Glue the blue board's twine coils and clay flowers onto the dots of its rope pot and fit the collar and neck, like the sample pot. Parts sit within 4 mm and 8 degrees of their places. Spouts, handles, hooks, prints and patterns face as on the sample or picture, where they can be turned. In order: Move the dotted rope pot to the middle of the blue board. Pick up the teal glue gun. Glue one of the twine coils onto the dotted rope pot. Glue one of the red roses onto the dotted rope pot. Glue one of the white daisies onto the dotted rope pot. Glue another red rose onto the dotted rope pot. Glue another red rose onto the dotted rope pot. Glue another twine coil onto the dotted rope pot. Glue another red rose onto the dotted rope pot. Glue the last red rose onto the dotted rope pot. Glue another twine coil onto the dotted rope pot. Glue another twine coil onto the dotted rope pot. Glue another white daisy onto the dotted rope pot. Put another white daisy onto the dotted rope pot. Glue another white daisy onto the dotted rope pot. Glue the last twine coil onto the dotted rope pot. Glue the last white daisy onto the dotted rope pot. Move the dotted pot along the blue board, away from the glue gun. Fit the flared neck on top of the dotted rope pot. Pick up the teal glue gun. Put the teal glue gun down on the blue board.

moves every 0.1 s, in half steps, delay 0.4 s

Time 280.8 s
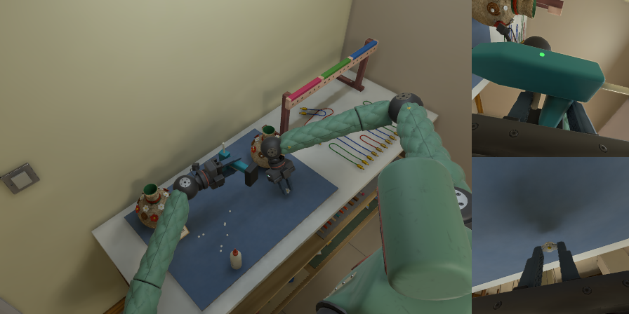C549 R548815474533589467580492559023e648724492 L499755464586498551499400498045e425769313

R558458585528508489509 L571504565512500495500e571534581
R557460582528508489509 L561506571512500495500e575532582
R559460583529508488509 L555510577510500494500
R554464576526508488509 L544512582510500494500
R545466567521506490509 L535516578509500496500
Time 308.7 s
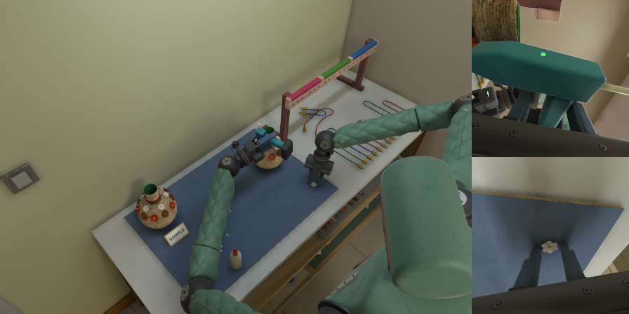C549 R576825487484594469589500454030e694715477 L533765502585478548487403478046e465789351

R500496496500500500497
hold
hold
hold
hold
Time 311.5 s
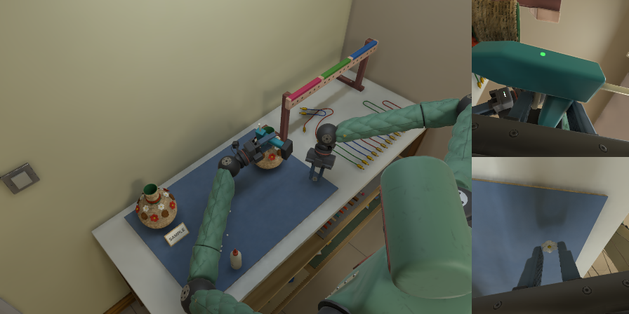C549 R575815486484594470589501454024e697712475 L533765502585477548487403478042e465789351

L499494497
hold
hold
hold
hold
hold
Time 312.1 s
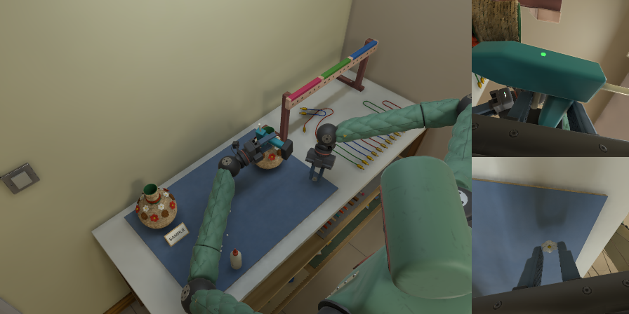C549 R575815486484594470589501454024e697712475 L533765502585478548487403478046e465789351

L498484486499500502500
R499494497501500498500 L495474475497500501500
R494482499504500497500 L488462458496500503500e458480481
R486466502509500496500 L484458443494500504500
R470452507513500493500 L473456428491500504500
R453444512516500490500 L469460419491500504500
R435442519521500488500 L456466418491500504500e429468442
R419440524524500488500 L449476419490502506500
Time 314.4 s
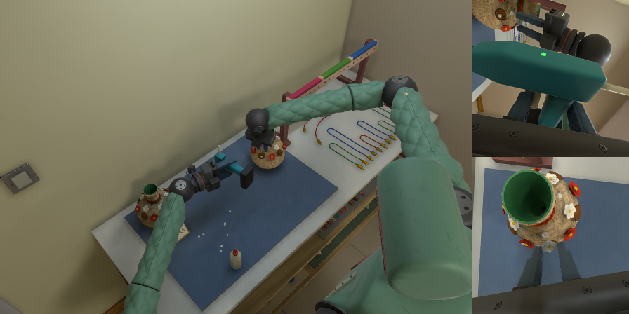C549 R521788508513596524589500454024e638708496 L494758463586499551499400501046e425771311

R502510501
R502520505 L499496497
R505520507
R504512506
R505506503
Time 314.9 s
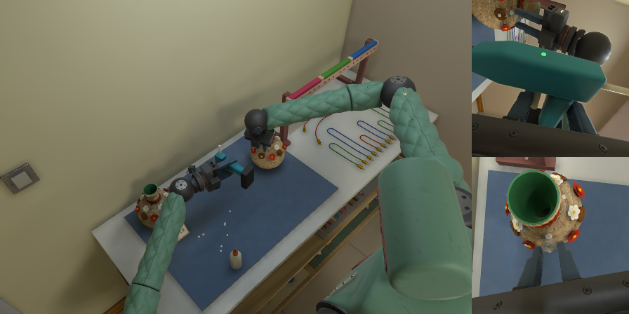C549 R520788509513596525589500454024e637708496 L494758463586500551499400501046e425770310

R502502501
R503500499
R500500500
hold
hold
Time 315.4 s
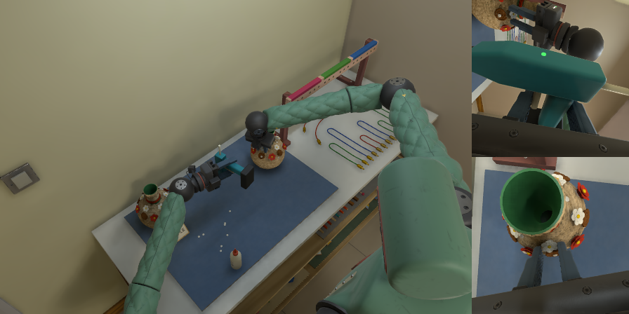C549 R521793511513596525589500454024e638710496 L494758463586500551499400501046e425770311

hold
hold
hold
R501498498
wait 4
R501500498
hold
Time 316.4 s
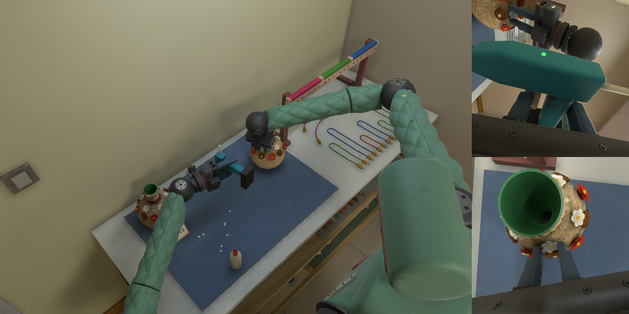C549 R521793512513596525589500454024e638710496 L494758463586500551499400501046e425770311

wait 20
R501498498500500500507
hold
hold
hold
hold
hold
hold
hold
hold
hold
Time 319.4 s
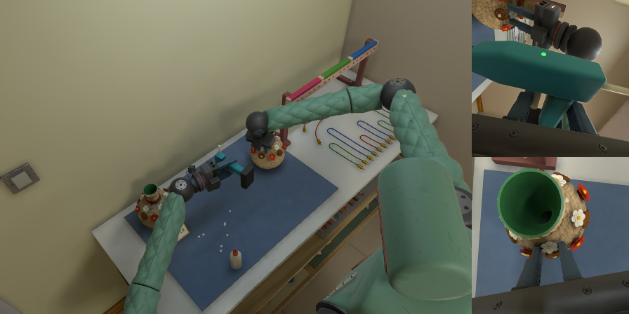C549 R522794512513596525589500454031e638710496 L494758463586500551499400501046e425770311

R500494496 L495500488504500506500
R498494495 L491506478508500511500
R498492495 L484512465512500515500e491498478
L479518453517500520500
R501494498 L470520445521500526500
L469524437523502530500
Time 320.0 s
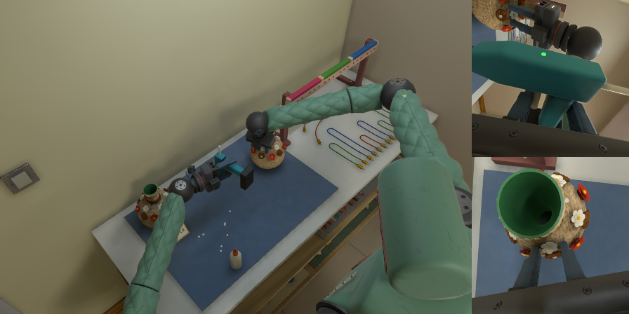C549 R522793512513596525589500454031e638710496 L494759462586501551502400499046e424770310

L470526436523502530500
L469526437523500530500e490494444
L469526437523500530500e489490441
L469526437523500530500
L470528436523500530500
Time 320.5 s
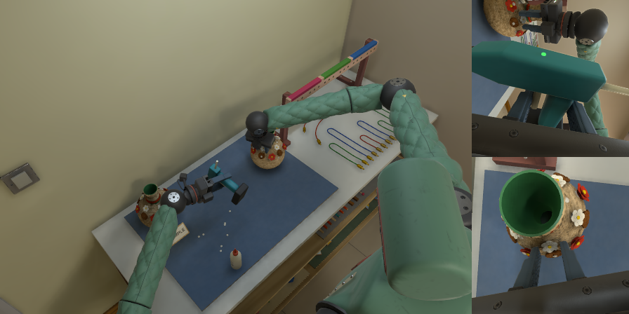C549 R521793511513596525589500454031e638710496 L487765449585511552523404482046e421769298

L469526437522500531500
L471528438523500530500
L469528437525500530500e500492437
L469530437523500530500e503492436
L469528437522500531500e505492437
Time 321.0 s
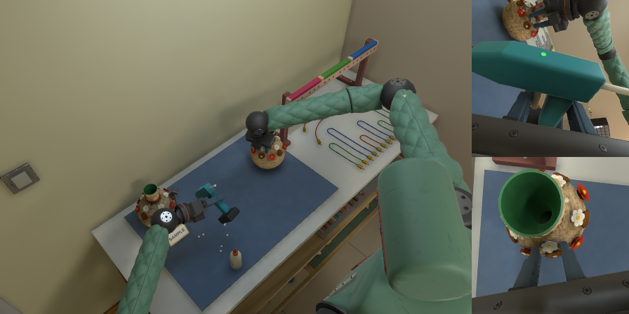C549 R521793511513596525589500454031e638710496 L479772434580522555547419464046e418767279

L472530439523500530500e509496437
L471530441523500530500
R501496498 L471534441523502530500
L471534443523500530500
L472538444523500530500
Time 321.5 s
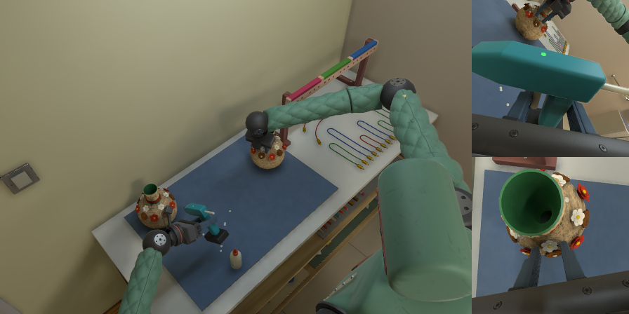C549 R521793511513596525589500454031e638710496 L471780418573531561566444450046e419764260

L474540445522500531500
L479544453521500529500
L483542462521500526500e516504463
L488536474515500519500
L494526486511500514500
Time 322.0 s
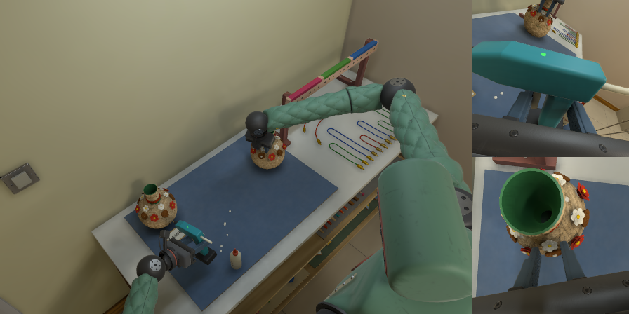C549 R521793511513596525589500454031e638710496 L463790404564536568577475441046e422762242

L499514493505500507500
hold
hold
hold
hold
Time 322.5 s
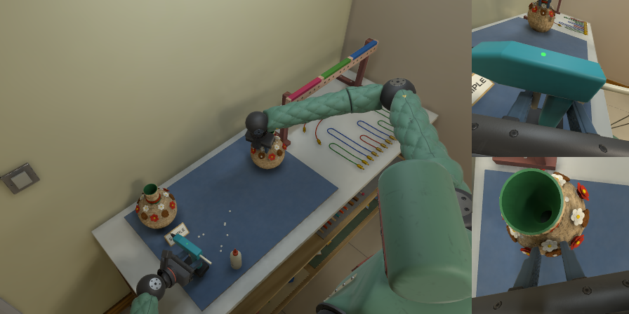C549 R521793511513596525589500454031e638710496 L460800396557537573579498439046e426762231

L503496499
R504498500 L504496502
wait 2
L503496499
L503496499502500501500
L503500499
R501494498 L501516498
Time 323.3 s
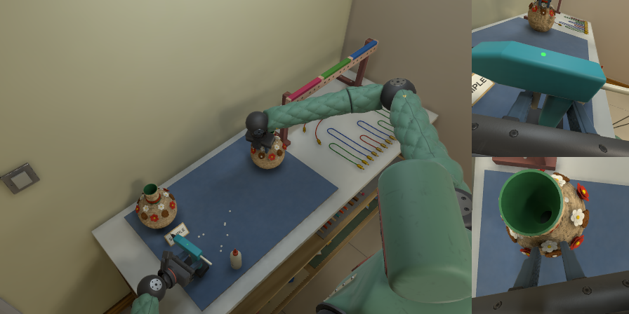C549 R521793511513596525589500454031e638710496 L460800397557537573579498439046e427762231

R498490495 L501530498
R497484492 L503528499
R496480487 L503518499500498500500
R497476483
R500470478
R511462470
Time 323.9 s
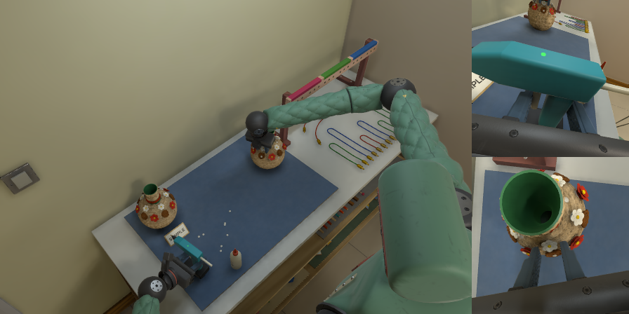C549 R521792511513596525589500454031e638710496 L460804397557537573579499439046e428764231

R521452459 L501498498500500500532
R536444451
R547442446500500500529
R557446444e538478495
R561452446 L503498499
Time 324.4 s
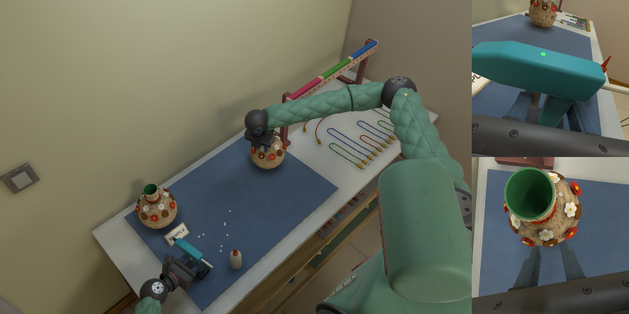C549 R521786506513596525589500454031e638708496 L460806397557537574580499440046e429766231

R559454449
R554462455
R542468465
R531476473 L499496497
R516486486 L494494490
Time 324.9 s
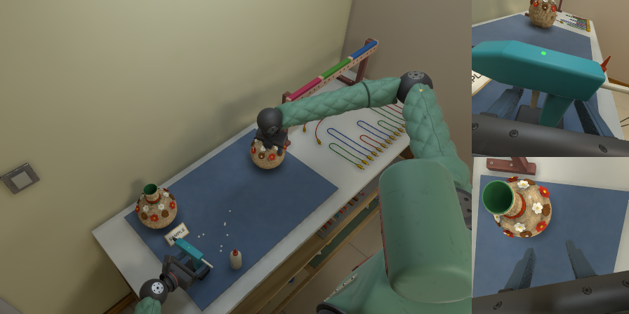C549 R533772493512596526589501454058e650702495 L460806396557536574580499440078e429766231

L487488482
L479482470
L472478461
L467476454e495466470
L466474452
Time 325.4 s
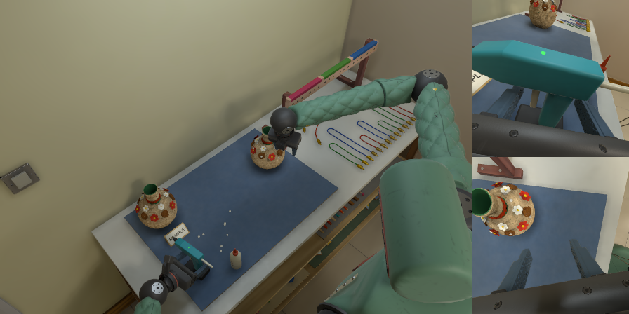C549 R542766485512596525589501454060e659700493 L460806396557537574580499440078e429765230

L471472456
L476472463
L479470471
L486474479
L495484488
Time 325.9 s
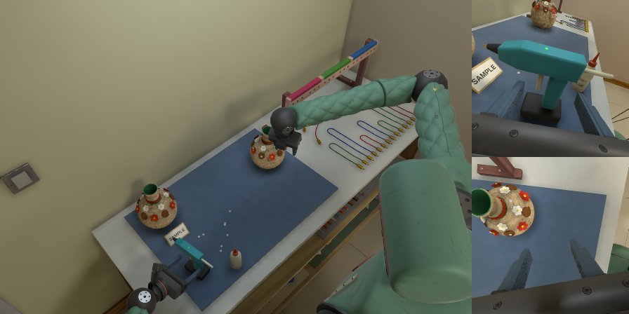C549 R542766485513596525589500454060e659700493 L452801386556537574580499440078e428757222

L500492496
hold
hold
hold
hold
